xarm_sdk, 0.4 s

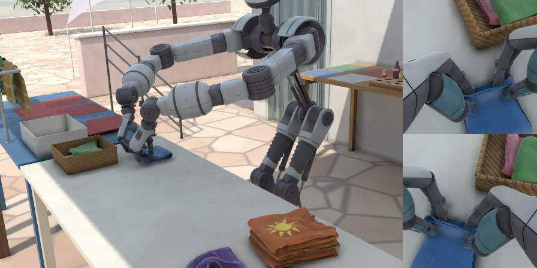R 825 -39 42, -45 43 -78, 85 -6 -52, 7, tips 22 43 152, 30 69 155, 6 71 154. L 829 45 39, -51 -35 -79, -85 6 52, 7, tips 22 -43 153, 30 -70 155, 7 -70 154. Base. Camera 1637 1887 747, -48 -82 -30, -85 52 -5
right.set_servo_cartesian([825.4, -39.4, 42.5, -146.1, -20.0, 73.2])
right.set_gripper_position(49)
right.move_thumb(21.8, 42.8, 152.4)
right.move_index(30.0, 69.1, 155.0)
right.move_middle(5.5, 71.0, 154.4)
left.set_servo_cartesian([829.5, 44.9, 39.4, 146.3, -19.2, -81.7])
left.set_gripper_position(49)
left.move_thumb(22.2, -43.1, 152.6)
left.move_index(29.9, -70.3, 155.4)
left.move_middle(6.8, -70.4, 154.0)
base.move(0.0, 0.0, 0.0)

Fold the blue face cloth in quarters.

right.set_servo_cartesian([824.9, -40.3, 42.5, -146.2, -20.0, 73.2])
right.set_gripper_position(257)
right.move_thumb(21.6, 30.1, 153.2)
right.move_index(29.7, 85.6, 154.5)
right.move_middle(5.6, 86.9, 153.9)
left.set_servo_cartesian([829.2, 45.7, 39.0, 146.4, -19.1, -81.8])
left.set_gripper_position(261)
left.move_thumb(21.5, -30.3, 152.9)
left.move_index(29.7, -85.5, 154.4)
left.move_middle(5.3, -89.0, 154.1)
